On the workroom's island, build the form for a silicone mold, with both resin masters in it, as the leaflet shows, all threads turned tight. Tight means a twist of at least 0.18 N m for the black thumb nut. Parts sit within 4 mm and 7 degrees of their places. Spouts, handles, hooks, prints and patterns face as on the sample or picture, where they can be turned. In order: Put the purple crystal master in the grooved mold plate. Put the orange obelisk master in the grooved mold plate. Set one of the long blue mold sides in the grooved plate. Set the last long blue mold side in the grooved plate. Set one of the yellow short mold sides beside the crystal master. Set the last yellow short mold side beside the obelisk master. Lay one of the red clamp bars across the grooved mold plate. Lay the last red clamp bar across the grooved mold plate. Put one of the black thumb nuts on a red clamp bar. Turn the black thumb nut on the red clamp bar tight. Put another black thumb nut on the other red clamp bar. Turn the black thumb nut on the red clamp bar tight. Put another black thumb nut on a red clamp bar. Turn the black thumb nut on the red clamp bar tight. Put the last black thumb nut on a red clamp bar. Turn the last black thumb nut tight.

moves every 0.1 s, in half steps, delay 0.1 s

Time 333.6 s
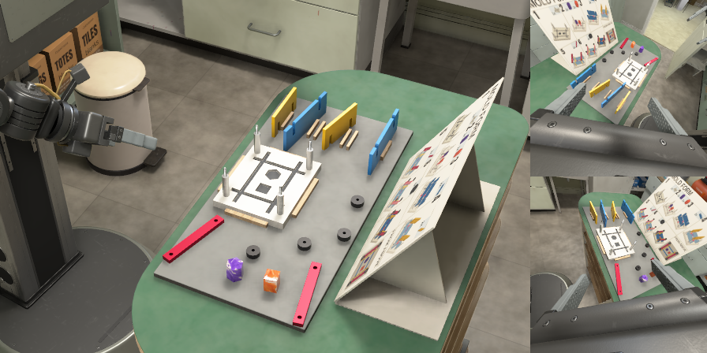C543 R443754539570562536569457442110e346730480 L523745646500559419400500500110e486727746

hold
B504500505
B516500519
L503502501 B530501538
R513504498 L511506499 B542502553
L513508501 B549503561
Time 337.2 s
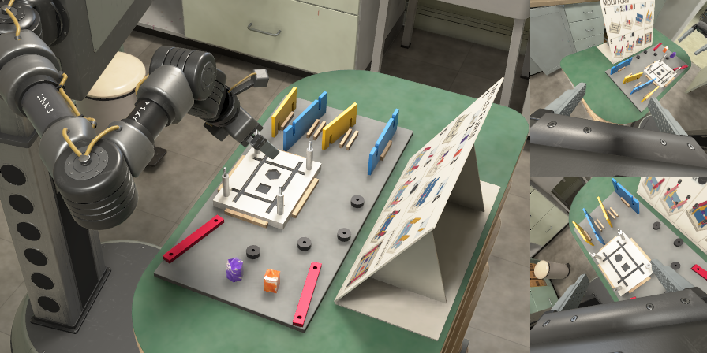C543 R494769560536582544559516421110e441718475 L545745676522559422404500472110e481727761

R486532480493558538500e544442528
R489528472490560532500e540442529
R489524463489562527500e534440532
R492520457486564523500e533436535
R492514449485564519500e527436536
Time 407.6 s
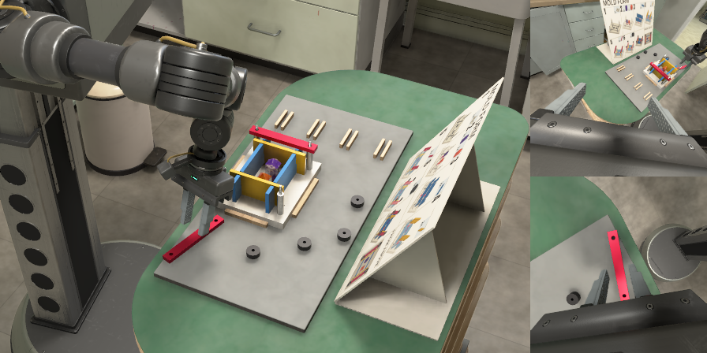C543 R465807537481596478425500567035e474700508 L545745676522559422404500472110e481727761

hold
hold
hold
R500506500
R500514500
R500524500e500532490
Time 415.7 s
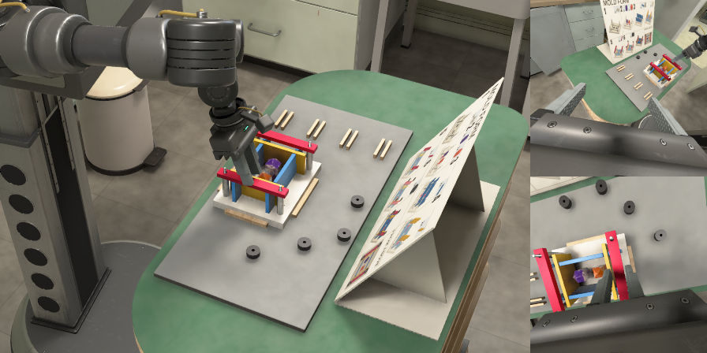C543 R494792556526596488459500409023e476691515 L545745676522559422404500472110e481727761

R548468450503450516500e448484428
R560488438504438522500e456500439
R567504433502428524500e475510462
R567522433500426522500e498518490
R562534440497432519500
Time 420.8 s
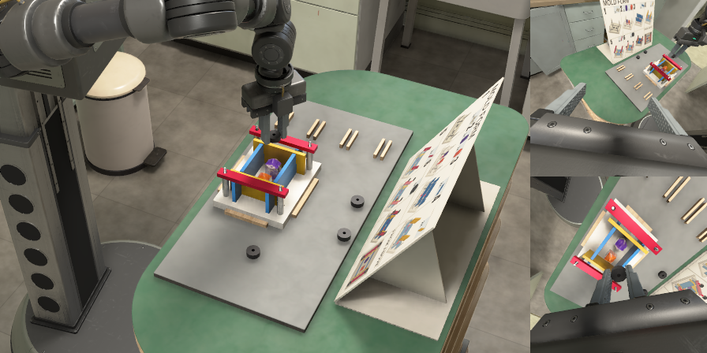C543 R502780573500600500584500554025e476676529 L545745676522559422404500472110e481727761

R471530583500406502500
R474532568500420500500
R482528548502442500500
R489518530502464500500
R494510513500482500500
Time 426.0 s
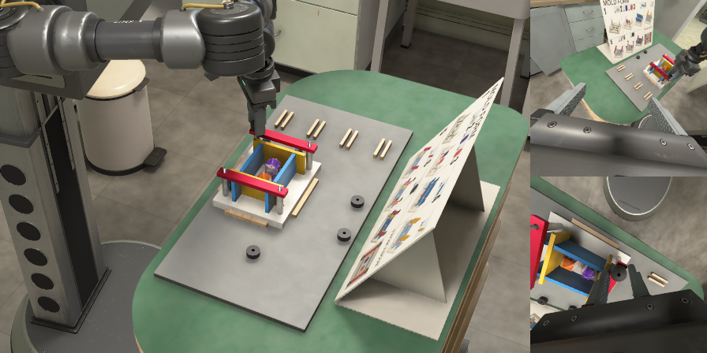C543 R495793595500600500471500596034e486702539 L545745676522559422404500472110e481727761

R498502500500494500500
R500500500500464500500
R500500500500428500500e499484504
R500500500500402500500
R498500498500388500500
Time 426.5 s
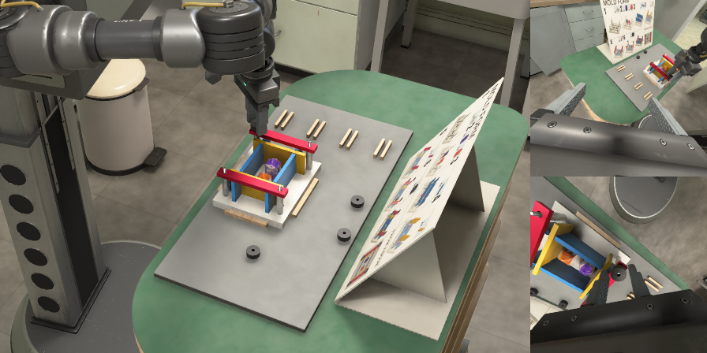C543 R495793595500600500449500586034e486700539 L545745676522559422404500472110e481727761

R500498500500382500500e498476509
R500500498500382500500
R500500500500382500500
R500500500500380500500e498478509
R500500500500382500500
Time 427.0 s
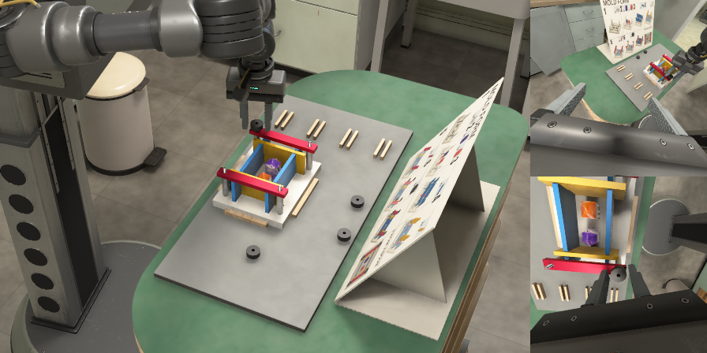C543 R495793595500600500400500502034e486695541 L545745676522559422404500472110e481727761

R500500500500382500500
R500500500500382500500e496478511
R500498498500380500500
R500498498500380500500
R498500500502380500500e496478511
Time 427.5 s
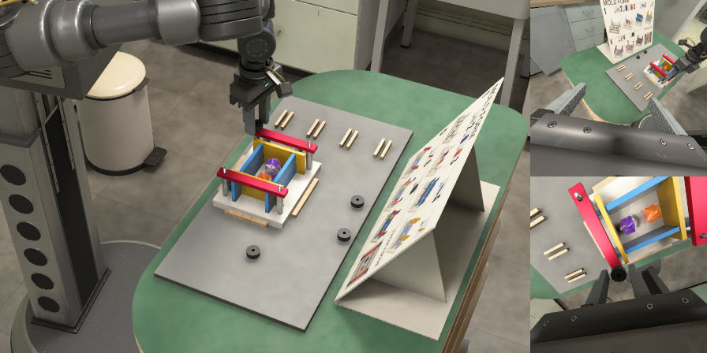C543 R495793595500600500448500415034e485690544 L545745676522559422404500472110e481727761

R500500500502382500500
R500500500500380500500
R500500500500382500500
R500498500500382500500e493476518
R498498500500382500500
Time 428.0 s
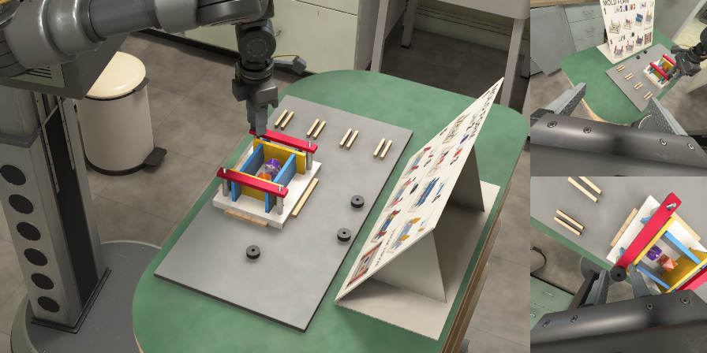C543 R495793595500600500548500412034e484685548 L545745676522559422404500472110e481727761

R500500498500382500500
R500500500500380500500
R500500498500382500500e500496500
R498500500502380500500
R500500498502382502500e499500496
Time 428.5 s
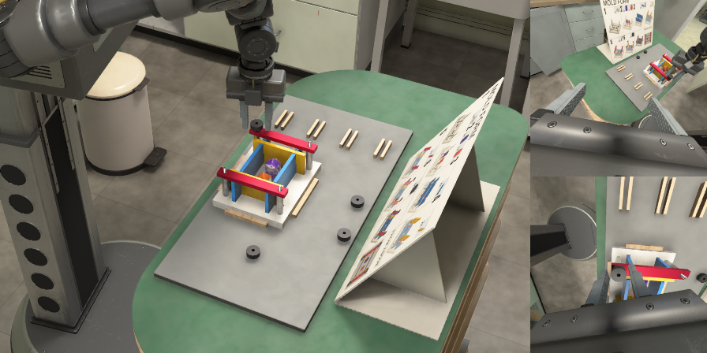C543 R495793595500600500600500498034e483681551 L545745676522559422404500472110e481727761

R500500500500382500500e500502500
R500500500500380500500
R500500500500380500500
R500498500500384500500
R500498500500408500500
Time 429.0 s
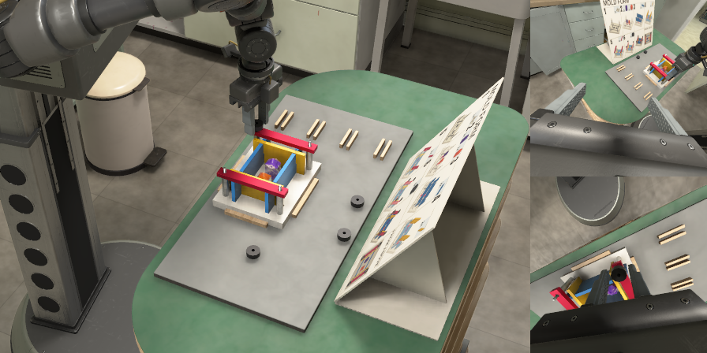C543 R495793595500600500552500585034e482680552 L545745676522559422404500472110e481727761

R500500498500436500500
R500500498500466500500
hold
hold
hold
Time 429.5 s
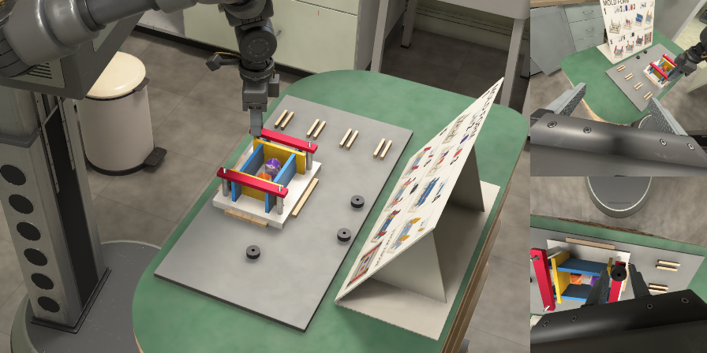C543 R495793594500600500505500600034e482678554 L545745676522559422404500472110e481727761

R500500500500500500487
hold
hold
hold
R498500500500520500500
R498500500500554500496
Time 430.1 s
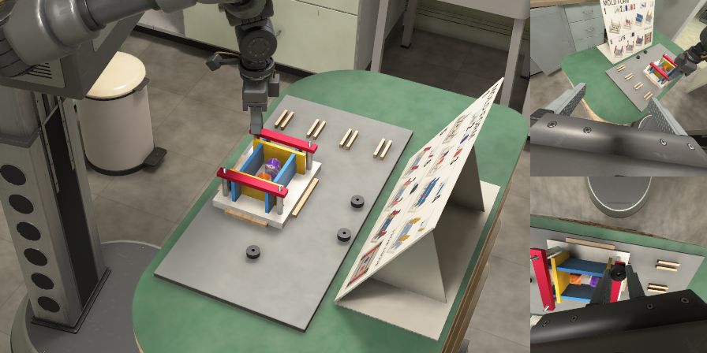C543 R495793595500600500505500600025e482678554 L545745676522559422404500472110e481727761

R498500500500586500500e504510489
R500500500500608500500
R500500500500616500500
R500500500500618500500
R500500500500620500500e505518485
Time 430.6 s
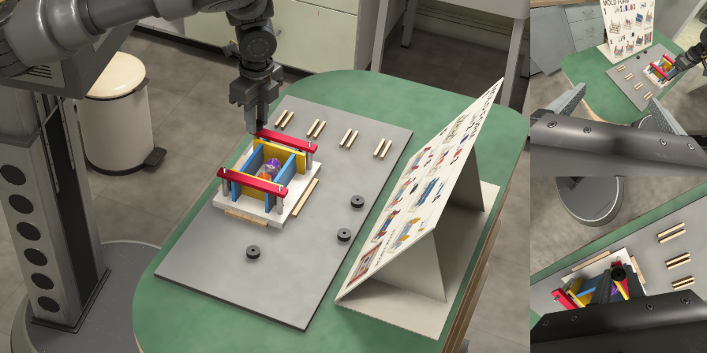C543 R495793595500600500571500571025e483681550 L545745676522559422404500472110e481727761

R500500500500620500500
R500500500500618500500
R500500500500618500500
R500500500500618500500e504518487
R500500500500620500500
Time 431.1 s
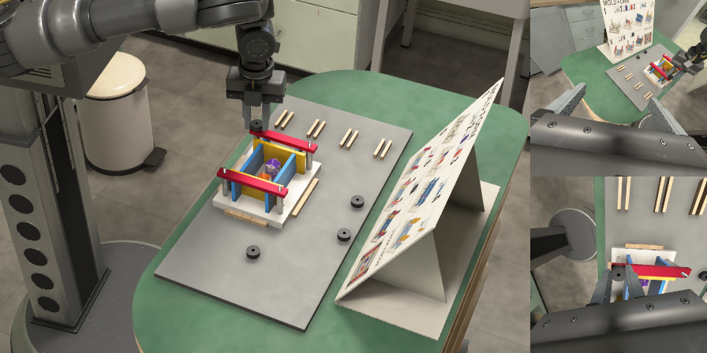C543 R495793595500600500597500474025e484687546 L545745676522559422404500472110e481727761

R500500500500618500500
R500500500500618500500
R500500500500620500500e503516493
R500500500500620500500
R500500500500618502500
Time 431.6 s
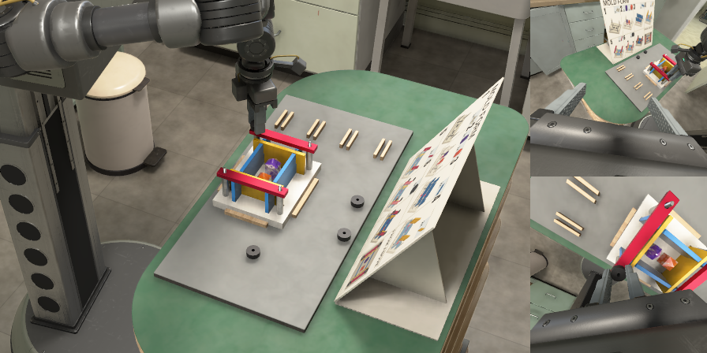C543 R495793595500600500526500403025e485692543 L545745676522559422404500472110e481727761

R500500500500618502500
R500500500500618500500
R500500500500620500500e502518491
R500500500500620500500
R500500500500618500500
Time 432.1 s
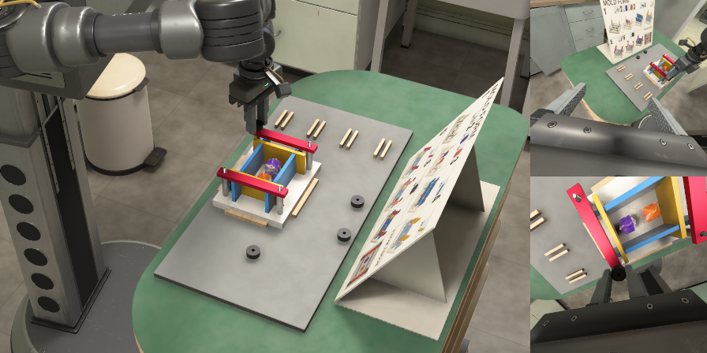C543 R495793595500600500429500429025e486697541 L545745676522559422404500472110e481727761

R500500500500618500500e500500500
R500500500500618500500e499488504
R500500500500620500500
R500500500500618500500e501504494
R500500500500620500500e500494500
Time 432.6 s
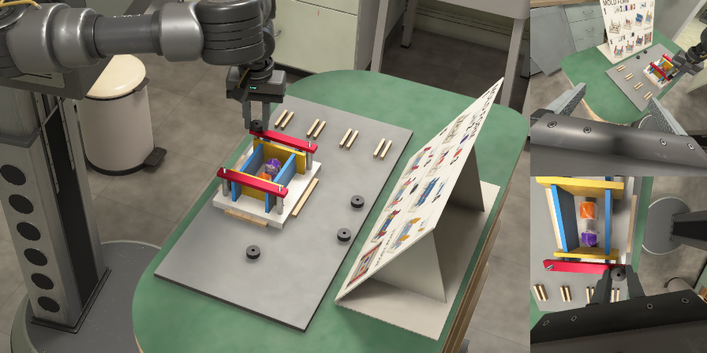C543 R495793595500600500403500525025e486699540 L544745676522559422404500472110e481727761

R500500500500618500500
R500500500500604500500e501510492
R500500500500578500500
R500500500500548500510
hold
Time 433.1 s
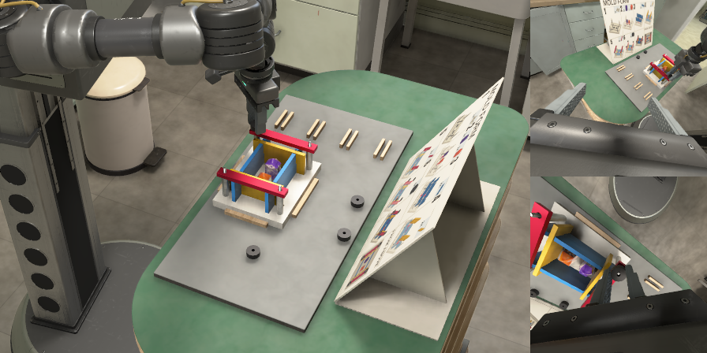C543 R495793595500600500462500593025e486700540 L545745676522559422404500472110e481727761

R498500498500506500500
hold
R498500498500480500500
R500500500500446500500e499488506
R500500500500414500500
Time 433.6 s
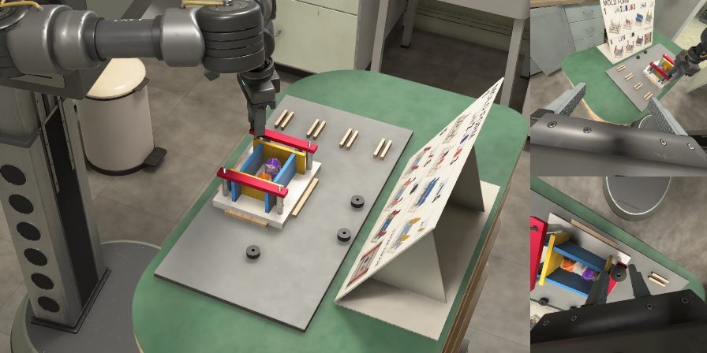C543 R495793595500600500467500594035e486701539 L545745676522559422404500472110e481727761

R500500500500394500500
R500500500500384500500e498478509
R500500500500382500500
R500498500500380500500
R498500500500380500500e498478509
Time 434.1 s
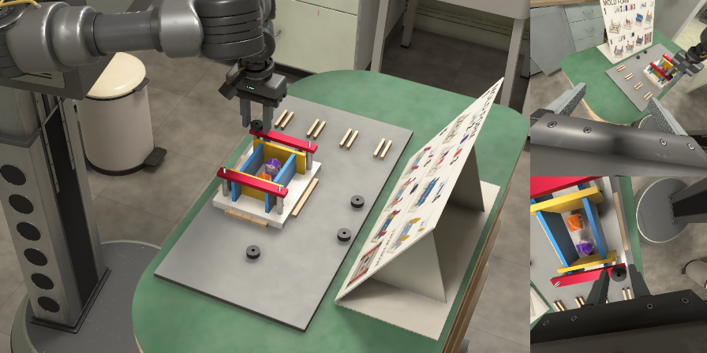C543 R495793595500600500406500533035e486696541 L545745676522559422404500472110e481727761

R500500500500382500500
R500500500500380500500
R500500500500380500500e496478511
R500498500500380500500
R500498500500382500500
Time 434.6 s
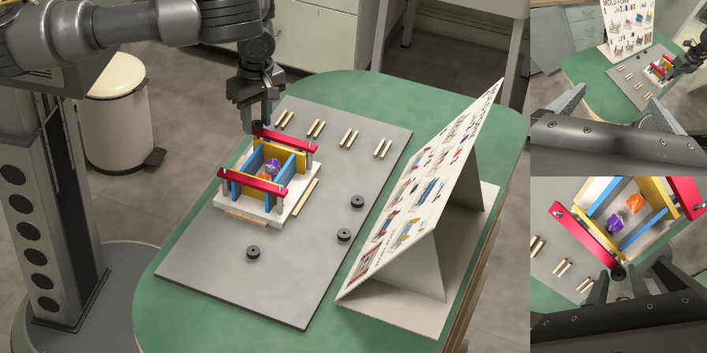C543 R495794595500600500424500435035e485691544 L545745676522559422404500472110e481727761

R500500498500380500500e496478511
R500500498500380500500
R500500500500382500500
R498500500502382500500e494480513
R498500500500382502500
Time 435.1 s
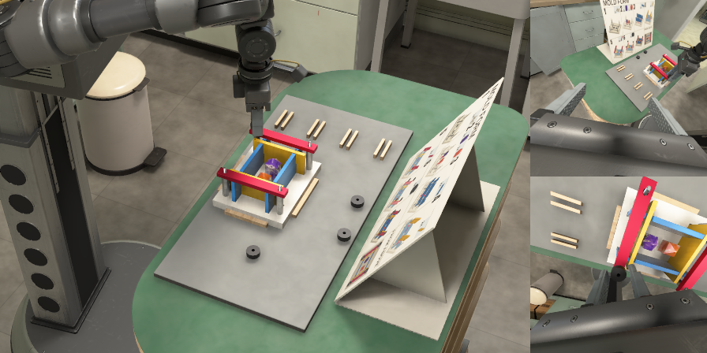C543 R495793595500600500518500402035e484685547 L545745676522559422404500472110e481727761

R500498500500380500500
R500498500500380500500
R500500498502380500500e498496502
R500500498500382500500
R500500500500382500500e500498500
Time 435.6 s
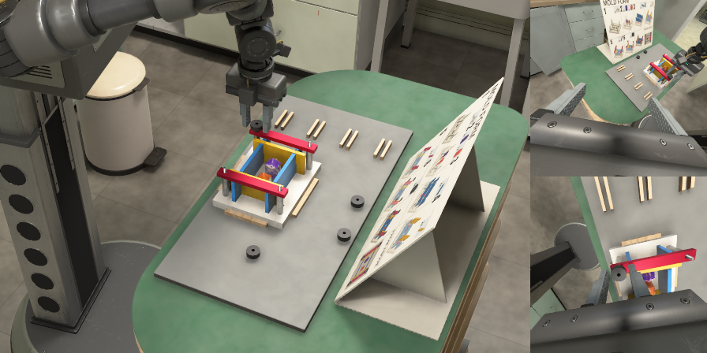C543 R495793595500600500594500467035e483681551 L545745676522559422404500472110e481727761

R500500500500382500500e500500500
R500500500500382500500
R500500500500382500500e501502496
R500500500500380500500
R500500498500380502500
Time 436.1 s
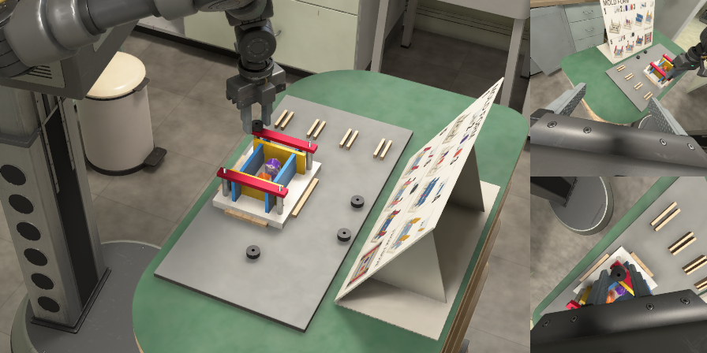C543 R495793595500600500576500565035e483681551 L545745676522559422404500472110e481727761

R500500498500396500500
R498500500500422500500
R498498500500452500500
R500498500500478500500
hold
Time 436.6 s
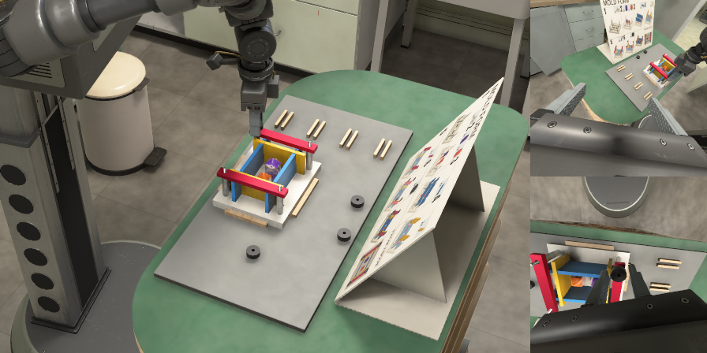C543 R495793595500600500507500600035e482679553 L545745676522559422404500472110e481727761

hold
R500500500500500500487
hold
hold
hold
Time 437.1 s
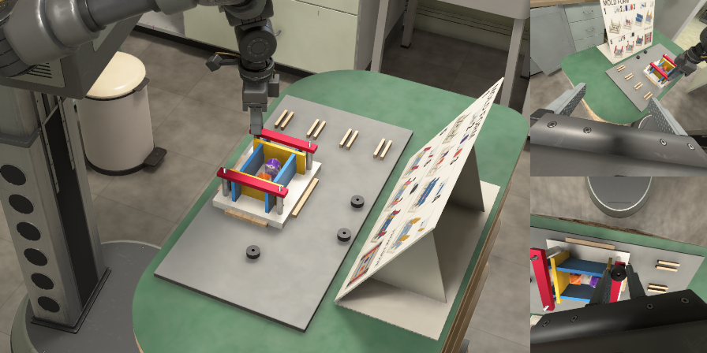C543 R495793595500600500505500600025e482678553 L545745676522559422404500472110e481727761

R498500500500508500500
R498500500500538500496
R500500500500572500500
R500500500500598500500
R500500500500612500500
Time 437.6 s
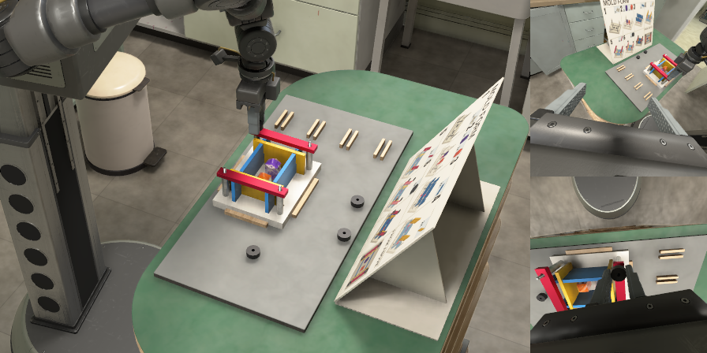C543 R495793595500600500538500593025e483680552 L545745676522559422404500472110e481727761

R500500500500616500500
R500500500500618500500
R500500500500620500500e503518485
R500500500500620500500
R500500500500620500500
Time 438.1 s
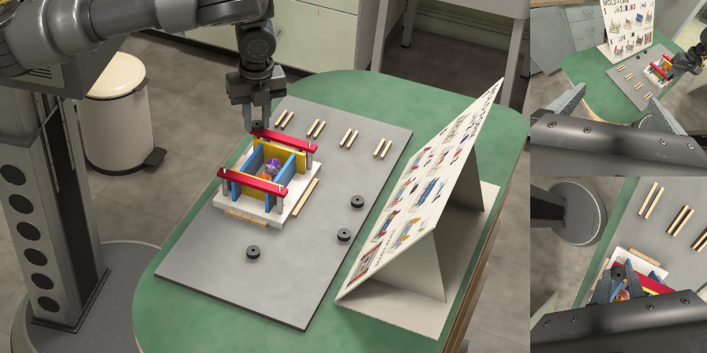C543 R495793595500600500599500515025e484685547 L545745676522559422404500472110e481727761

R500500500500618500500
R500500500500618500500e504518489
R500500500500618500500
R500500500500618500500
R500500500500618500500
